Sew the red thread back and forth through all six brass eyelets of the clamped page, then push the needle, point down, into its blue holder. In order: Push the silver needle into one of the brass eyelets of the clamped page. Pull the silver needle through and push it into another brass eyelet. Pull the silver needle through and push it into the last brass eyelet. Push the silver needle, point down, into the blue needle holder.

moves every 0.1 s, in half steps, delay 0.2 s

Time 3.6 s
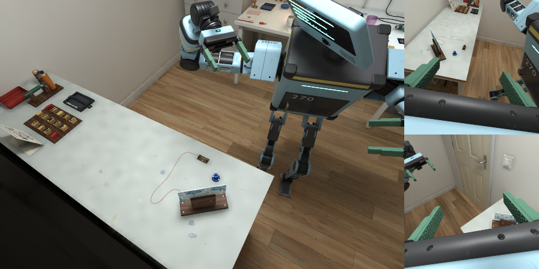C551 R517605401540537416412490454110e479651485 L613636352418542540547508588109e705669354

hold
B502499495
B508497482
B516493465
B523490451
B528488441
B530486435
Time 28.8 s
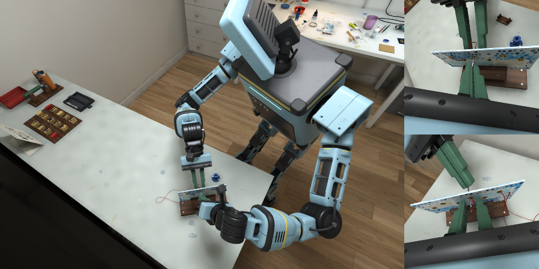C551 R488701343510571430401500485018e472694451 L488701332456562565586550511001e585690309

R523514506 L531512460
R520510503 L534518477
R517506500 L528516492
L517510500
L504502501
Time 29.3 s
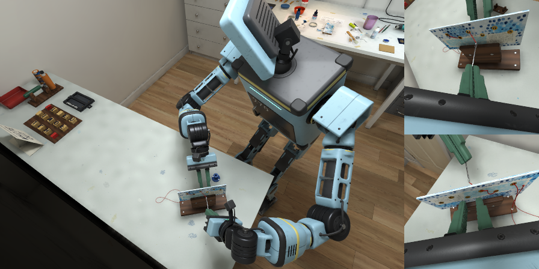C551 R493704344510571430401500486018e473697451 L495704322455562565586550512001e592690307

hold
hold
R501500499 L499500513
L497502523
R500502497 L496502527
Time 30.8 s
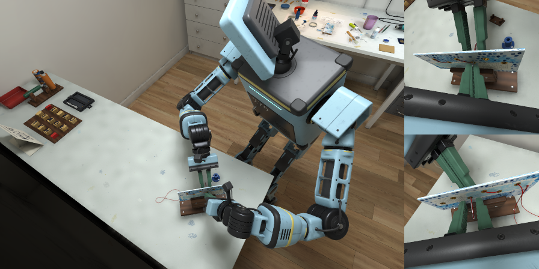C551 R493704344510571430401500485018e473697451 L494704339455562565586550512001e592694309

hold
L500500500
hold
hold
R500500500500500500483
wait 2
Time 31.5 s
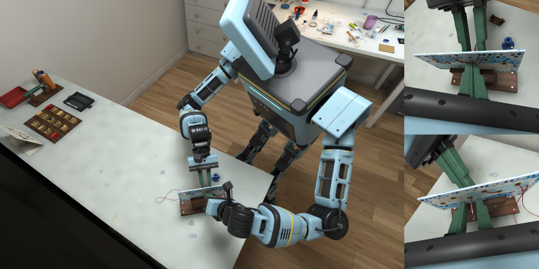C551 R493704344510571430401500485018e473697451 L494704339455562565586550512001e592694309

hold
L500500500500500497517
hold
L500500500500500500500
hold
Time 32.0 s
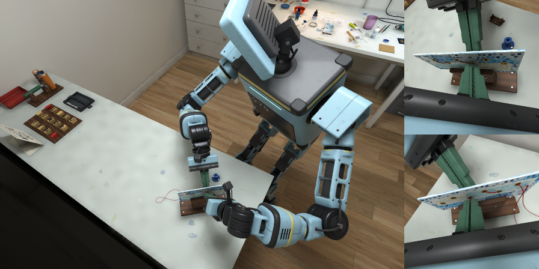C551 R493704344510571430401500485001e473697451 L494704339456562565586549512015e591693309

R500500506 L500500500
R499498518
R494500534 L503498500
R490500547 L511494497
R499496549 L520490497
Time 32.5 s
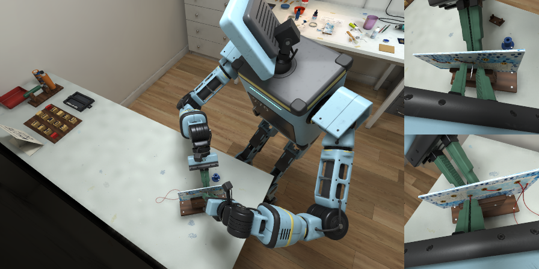C551 R493704346510571430401500485002e472698454 L494704339456562565586549512017e592693309

R514490545 L524486499
R524484533 L523486503
R525484517 L518490504
R521488507 L513494504
hold
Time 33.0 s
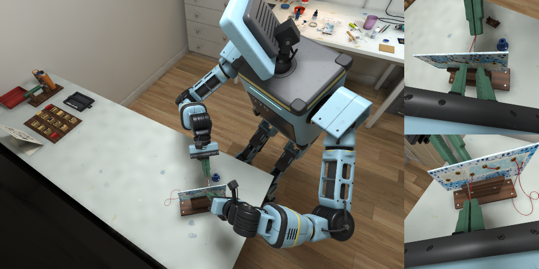C551 R496702358510571430401500486002e471699461 L499701339456562565586549512017e597692307

hold
hold
hold
hold
hold
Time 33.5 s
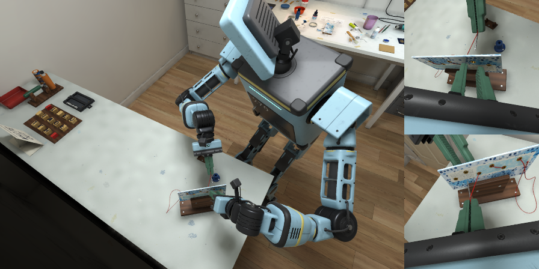C551 R498701358510571430401500485002e471699461 L500701339456562565586549512017e597692307

hold
hold
R501500490
R503502480 L500498503500498500500
R504502479
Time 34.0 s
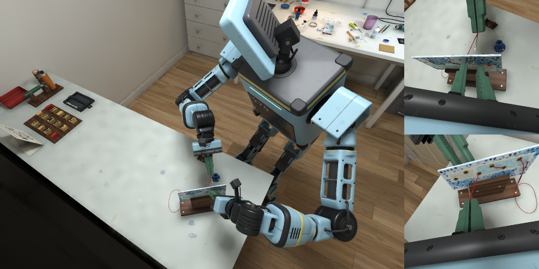C551 R498701358510571430401500485002e471699460 L500701339456562565586549512017e597692307

R503500480 L500500503
R503498477
R504500473
R506500469
R504500467
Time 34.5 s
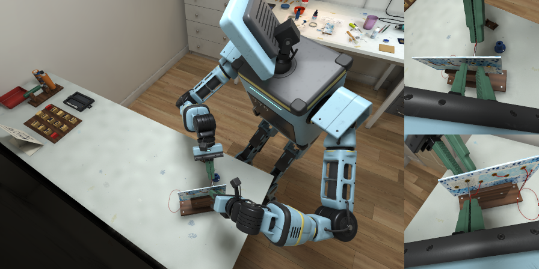C551 R499701352510571430401500485002e472698454 L500701340455562564586549512017e597692307

R503500475
R503500483
R503500492
R500500497
hold
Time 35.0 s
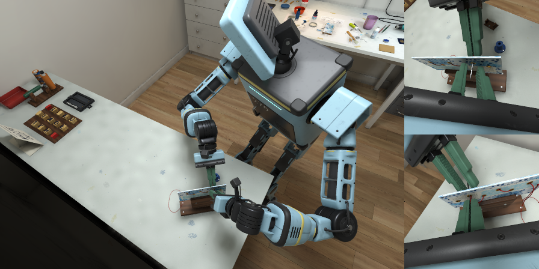C551 R500701345510571430401500485002e474697449 L500701340455562564586549512017e597692307

hold
hold
L500500500500500500482
hold
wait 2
R500500500500500500516
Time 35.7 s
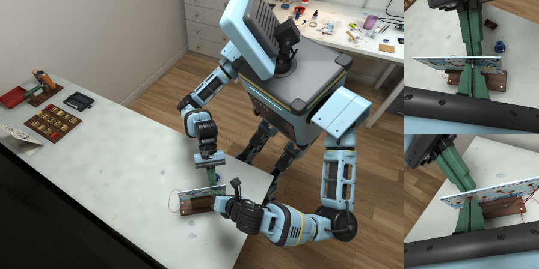C551 R500701345510571430401500485002e474697449 L500701340455562564586549512001e597692307

hold
hold
hold
L503500497
L504500484
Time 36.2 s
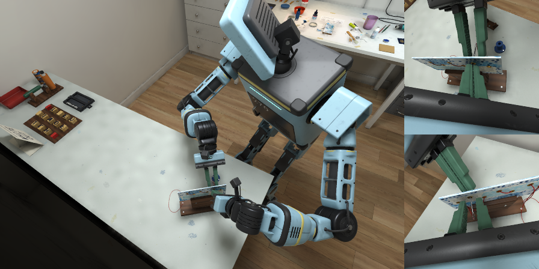C551 R500701345510571430401500485018e474697449 L500701340455562564586549512001e597692307

L506500469
R507504504 L507500453
R516508507 L509500443
R521512507 L520506449
R523512506 L530514459
